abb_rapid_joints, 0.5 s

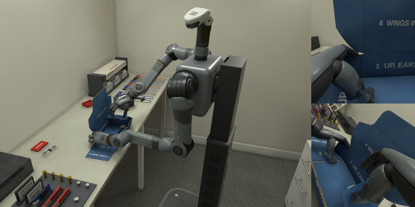R joints 78 52 -112 97 -42 -10 134, 534 16 116, 16 24 -96, 59 75 29, 60, tips 17 9 124, 27 86 124, 6 86 125, -16 86 121. L joints -13 0 -11 94 -4 -13 44, 564 180 27, 55 -47 -69, -82 -44 -35, 60, tips 19 -10 120, 27 -86 125, 6 -86 124, -16 -86 121. Torso joints 710. Base. Camera -250 1109 865, 39 -81 -45, -90 -44 2
T_ROB_R: MoveAbsJ [77.8,51.5,-112.3,96.8,-42.1,-10.1,133.7], vmax, fine, tool0;
T_ROB_R: g_MoveTo 60.1;
T_ROB_R: Set_thumb [16.9,9.2,123.9];
T_ROB_R: Set_index [27.1,85.6,124.5];
T_ROB_R: Set_middle [5.6,85.9,124.8];
T_ROB_R: Set_ring [-16.1,86.2,121.4];
T_ROB_L: MoveAbsJ [-12.7,0.0,-10.6,94.5,-3.9,-12.7,44.1], vmax, fine, tool0;
T_ROB_L: g_MoveTo 59.7;
T_ROB_L: Set_thumb [18.6,-9.6,119.6];
T_ROB_L: Set_index [27.1,-85.8,124.6];
T_ROB_L: Set_middle [5.6,-85.8,124.5];
T_ROB_L: Set_ring [-16.1,-85.8,121.1];
Set_torso [709.7];
Set_base [0.0,0.0,0.0];

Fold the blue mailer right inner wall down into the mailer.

T_ROB_R: MoveAbsJ [94.8,40.7,-131.5,97.9,-19.1,-17.8,135.2], vmax, fine, tool0;
T_ROB_R: g_MoveTo 61.8;
T_ROB_R: Set_thumb [18.5,7.2,124.0];
T_ROB_R: Set_index [27.3,84.9,124.5];
T_ROB_R: Set_middle [5.6,86.0,124.8];
T_ROB_R: Set_ring [-16.3,86.3,121.4];
T_ROB_L: MoveAbsJ [-11.8,-1.2,-9.6,90.7,-4.6,-10.6,41.9], vmax, fine, tool0;
T_ROB_L: g_MoveTo 68.9;
T_ROB_L: Set_thumb [0.8,0.9,117.8];
T_ROB_L: Set_index [27.2,-82.2,125.2];
T_ROB_L: Set_ring [-16.1,-86.2,121.2];
Set_torso [707.5];
